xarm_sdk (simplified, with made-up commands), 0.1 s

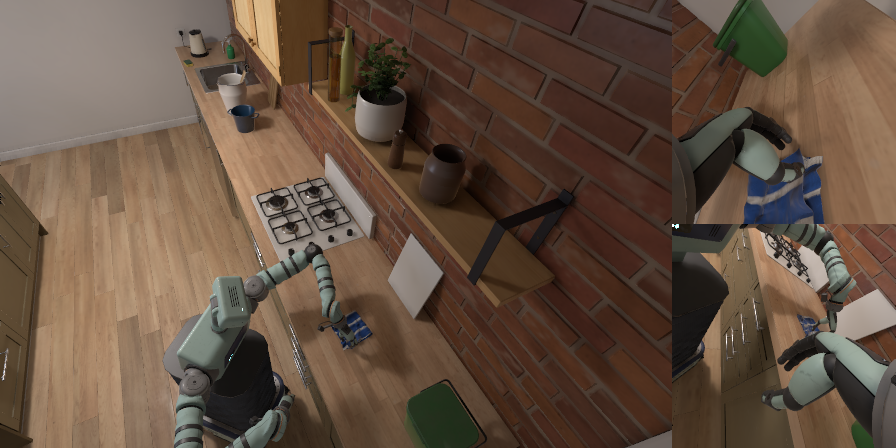R 431 -168 147, -1 0 -100, 0 100 0, 40, tips 12 13 104, 18 66 105, 3 66 106. L 551 199 54, 2 0 -100, -97 25 -2, 30, tips 13 -18 104, 18 -60 106, 3 -60 105. Camera 697 -514 1590, -21 65 -73, 94 34 3
right.set_servo_cartesian([431.3, -167.9, 146.7, 179.9, -0.5, 179.8])
right.set_gripper_position(420)
right.move_thumb(12.4, 13.3, 104.4)
right.move_index(17.8, 65.6, 105.5)
right.move_middle(3.4, 65.9, 105.5)
left.set_servo_cartesian([551.4, 199.3, 54.3, -179.1, 0.4, -104.5])
left.set_gripper_position(315)
left.move_thumb(12.9, -18.0, 104.1)
left.move_index(17.5, -60.4, 105.7)
left.move_middle(3.3, -60.5, 105.3)

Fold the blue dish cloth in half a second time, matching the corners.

right.set_servo_cartesian([431.2, -167.9, 146.6, 179.9, -0.5, 179.8])
right.set_gripper_position(424)
right.move_thumb(12.5, 13.1, 104.4)
right.move_index(17.8, 66.0, 105.5)
right.move_middle(3.4, 66.0, 105.5)
left.set_servo_cartesian([546.3, 200.9, 52.2, -179.3, 0.2, -113.4])
left.set_gripper_position(294)
left.move_thumb(13.0, -18.5, 104.1)
left.move_index(17.5, -59.4, 105.2)
left.move_middle(3.3, -60.7, 105.2)
